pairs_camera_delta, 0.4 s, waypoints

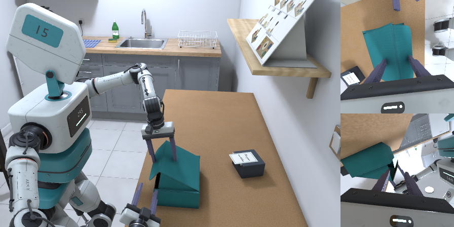R -86 293 1047, 11 -46 88, -86 -48 -15, 54. L -25 194 1182, 18 88 44, -98 11 17, 81. Base. Camera 1673, 0 -88 -47

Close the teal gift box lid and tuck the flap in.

R: position x=+0 y=+1 z=+0 rotation rx=+0.1 ry=-0.1 rz=+0.3 grip=+16 | L: position x=+0 y=+1 z=+1 rotation rx=+0.0 ry=+0.1 rz=-0.2 grip=-1 | base forward=+0 left=+0 turn_left=+0.0
